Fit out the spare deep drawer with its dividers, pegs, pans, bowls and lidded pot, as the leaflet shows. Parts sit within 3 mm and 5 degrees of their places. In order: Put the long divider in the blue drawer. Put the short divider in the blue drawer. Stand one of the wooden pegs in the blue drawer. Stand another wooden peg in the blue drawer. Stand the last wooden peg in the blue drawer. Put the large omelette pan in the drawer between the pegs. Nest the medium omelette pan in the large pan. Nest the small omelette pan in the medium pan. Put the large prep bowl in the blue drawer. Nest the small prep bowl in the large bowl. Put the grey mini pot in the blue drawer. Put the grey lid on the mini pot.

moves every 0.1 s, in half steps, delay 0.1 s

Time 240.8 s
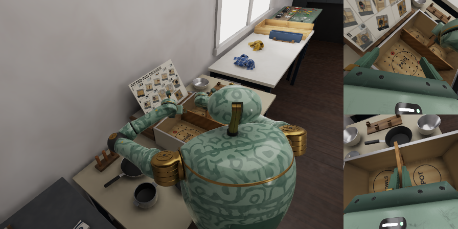C539 R554725541545567558579500438008e584683461 L491692493511568572599500485110e425671415

R500546498
R500536498
R498526498
R498514498
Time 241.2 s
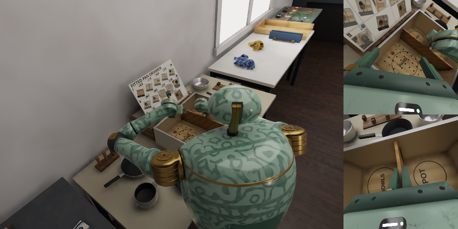C539 R554733541545567558579500438008e582686459 L491692493511568572599500485110e425671415

R500508498
hold
hold
hold
R500502500500500500513
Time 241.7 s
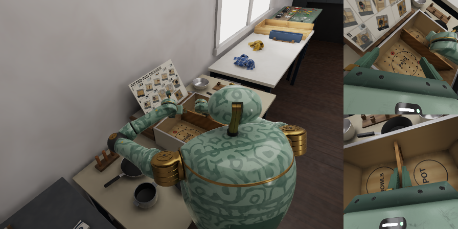C539 R554734541545567559579501439008e582686459 L490692493511568572599500485110e425671415

hold
hold
hold
R499488494 L487502495500496500460
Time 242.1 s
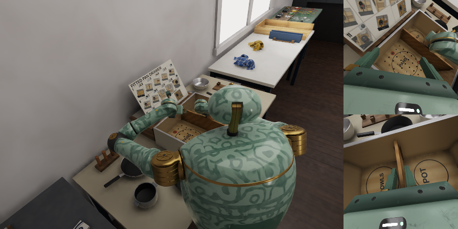C539 R554734541545567559579501439021e581686459 L490692494511568572599500485110e425671415

R494472489 L465512491500488500460
R492452486 L436522486502476500460
R495434485e520486512 L412532481502468500472
R515430483500494500500 L398536479502464500500
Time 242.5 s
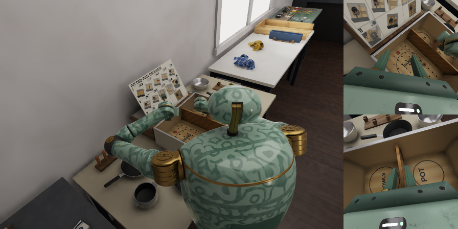C539 R553725538545567559579501439021e585685461 L478696491499568573600500501042e421672409

R547432478500486500500 L392538478502460500500
R572438473500482500504 L393538476502460500500
R583442471500478500500 L393538476502460500500
R587454470498476500500 L393538476502460502500
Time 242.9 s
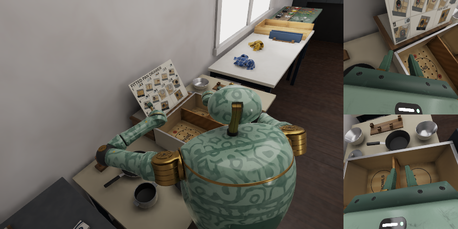C539 R565711533536567565586502450025e607688461 L455705487479567571596499530042e415674397

R589466468498476500500 L393538476500460502500
R594480465498476498500 L393538474500462502500
R594492463498474500500 L393538472502462502500
R594500463498474500500 L393538472502460502500
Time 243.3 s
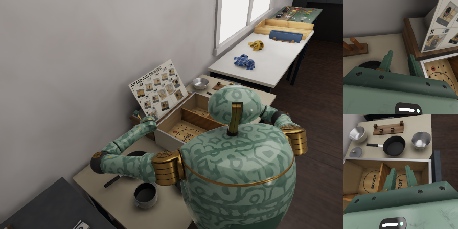C539 R582707526526568569593501465025e627688457 L434712483461566564585500552042e412674391

R596500465498474500500 L393538474502460500500
R594502465498474500500 L395540474502460502500
R592500464498474500500 L395538472502460502500
R579500468498476500500 L396538470500462502500
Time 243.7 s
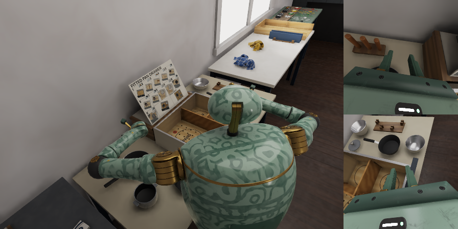C539 R604707517510568572599500486025e659679439 L408722477442565548563499577042e411675385

R559498477500482500500 L398538471500462502500
R533498486500490500500 L411532475502466500500
R515500495 L432524483502474500500
L459514488500484502500
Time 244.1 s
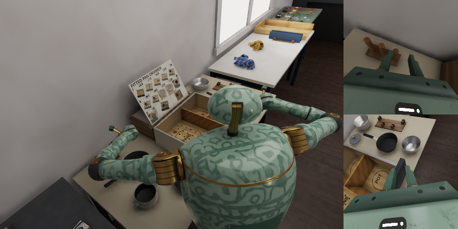C539 R612707514504568573600500495025e668672429 L389729472431565533543499590042e411677384

L485506495
hold
L502498500
hold
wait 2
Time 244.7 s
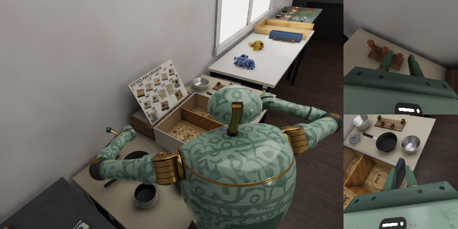C539 R613707514504568573600500494025e668672429 L387730471430564531540500592042e412678385

hold
L502498500
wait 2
L500498498
L498500498
L494516501e501498504
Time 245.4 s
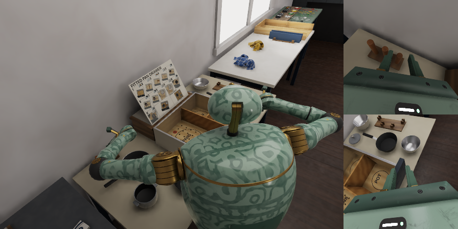C539 R613707514504568573600500494025e668672429 L387730471430564531540500592042e412678385

L487532506
L482542507500500498500
L480546507
L483542505
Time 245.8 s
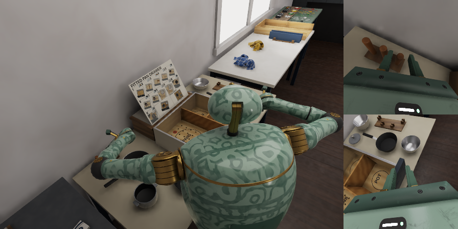C539 R613707514504568573600500494025e668672429 L384738473430565531540500592042e413680387

L487534506
L493518503
hold
R500498498 L500498498
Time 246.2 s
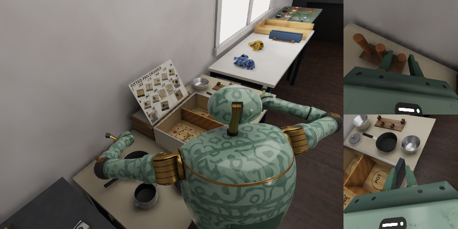C539 R613707514504568573600500494025e668672429 L382743474431565531540500592042e414682389

L498498498502500500460
L500498500502500500460
L500498500500500500460
hold
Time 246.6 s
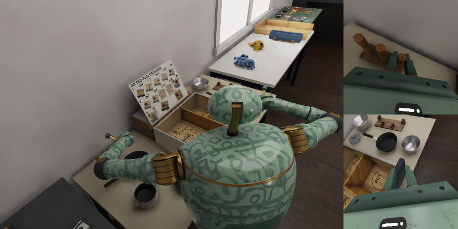C539 R613707514504568573600500494025e668672429 L382743474430565531540499592019e414682389

hold
L500486498
L500474498
L500470500
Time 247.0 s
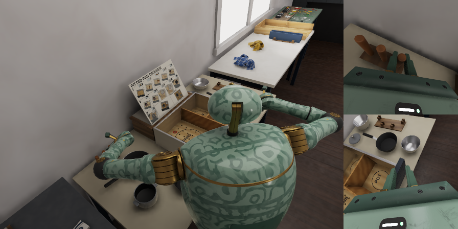C539 R613707514504568573600500494025e668672429 L382740473430565531540499592019e414681388

L500474500
L500482500
hold
hold
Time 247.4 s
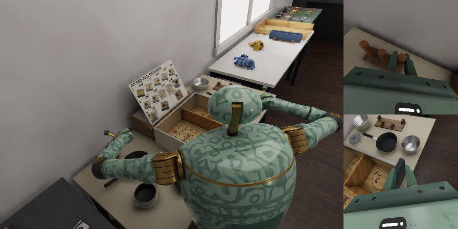C539 R613707514504568573600500494025e668672429 L382737474430565531540499592019e413679387

hold
L506478499500502500500
L516454499500504500500
L540434501500510500500
L562426504500516500500
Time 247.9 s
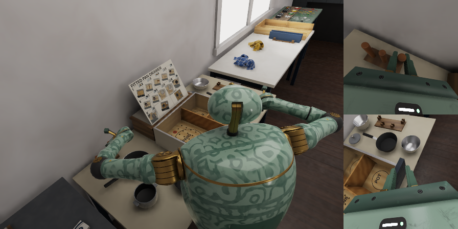C539 R613707514504568573600500494025e668672429 L385730474431565533542499591019e411676385

L576422506500518500500
L580424507500518500500
L582428507500518500500
L584430510500520500500
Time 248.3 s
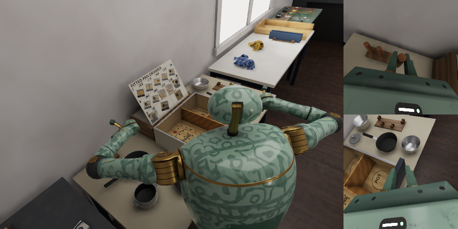C539 R613707514504568573600500494025e668672429 L399716474435564541553499585019e410673384

L588434510500522500500e499482516
L592440511500524500500
L599450515500526500500
L604460520500528500500
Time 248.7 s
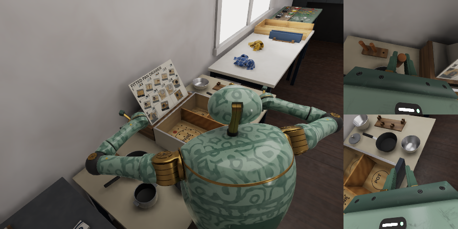C539 R613707514504568573600500494025e668673429 L417702476443564551566499575019e410670387

L607476526500532500500
L607490534500534498500
L603498546500532498500
L599498557500532500500
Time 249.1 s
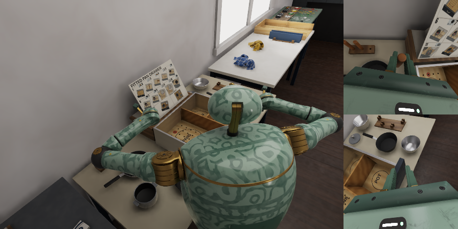C539 R613707514504568573600500494025e668672429 L443697483458564564583499556019e415672399

L591498568502530500500
L584500575502528500500
L579508578502528500500
L577520578502528498500
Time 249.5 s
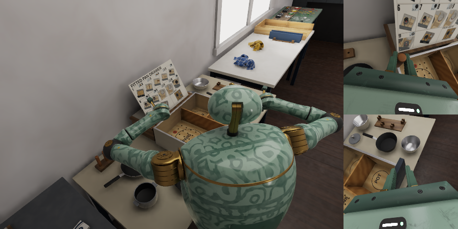C539 R613707514504568573600500494025e668672430 L460697495470564570592499540019e422675410

L570536572502524498500
L565550567502522500500
L560566560502520500500
L554578551500518500500
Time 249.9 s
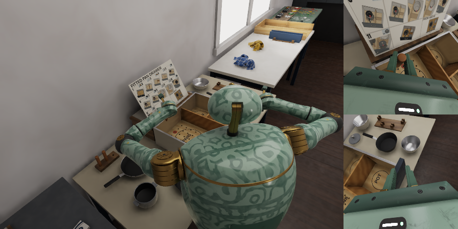C539 R613707514504568573600500494025e668672430 L477705513485564575598499521019e435680422

L540582538500514498500
L528584526502510498500
L512582512
L502580502
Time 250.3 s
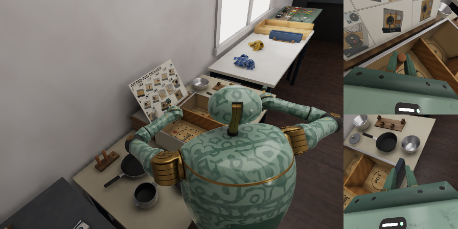C539 R613707514504568573600500494025e668672429 L485721520492564577599499512019e441686424

L498568498500500500500
L498552498
L498526498
L500508498
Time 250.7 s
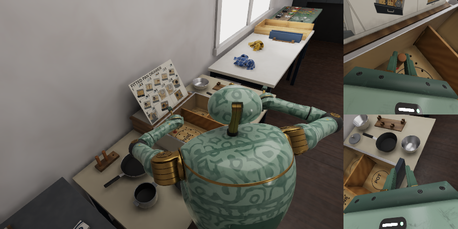C539 R613707514504568573600500494025e668672429 L486735520492564577599499512019e444691422

L500500498
hold
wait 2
L498504500
L498510502500500502500
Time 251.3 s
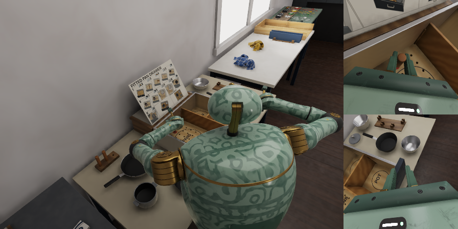C539 R613707514504568573600500494025e668672429 L485737520492564577599499512019e445692422

L500514500
L500512500
L498512500
L498510500
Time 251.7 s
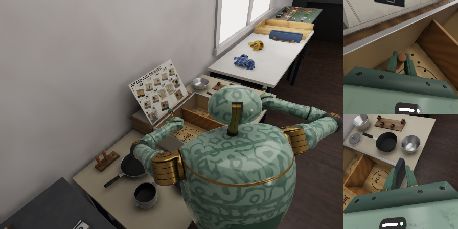C539 R613707514504568573600500494025e668672429 L485740521491564577599499512019e446693422

L500508498
hold
hold
hold
hold
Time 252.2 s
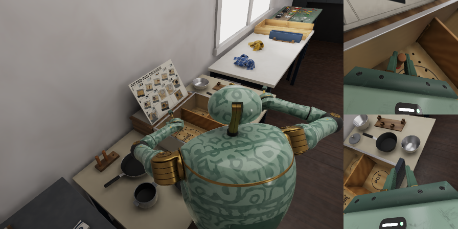C539 R613707514504568573600500494025e668672429 L485741521491564577599499512019e446693422

L498506500
L498512500
L500510498
L500504500500500500513
L500502500
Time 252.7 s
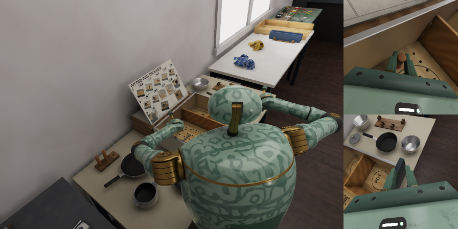C539 R613707514504568573600500494025e668672429 L485743521491564577599499512019e446694422

hold
hold
L501496496
L502480490
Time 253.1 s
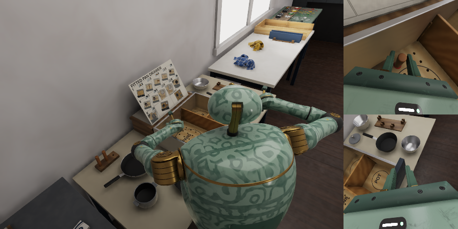C539 R613707514504568573600500494025e668672429 L485743521491564576599499512032e447694422

L501462482
L502446478
L502436476
L499420484500498500500
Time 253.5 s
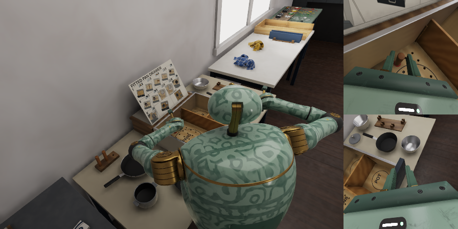C539 R613707514504568573600500494025e668672429 L486734517491564577599499512032e442691421

L490406490498496500500
L463414481498490500500
L435432467498482500510e457464482
L412458457496476499500
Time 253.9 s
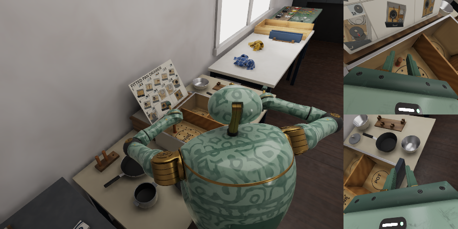C539 R613707514504568573600500494025e668672429 L480717513488564576599499517032e435684419

L403478453496472499500
L398492448496470499500
L398498448496470499500
L396500448494470499500
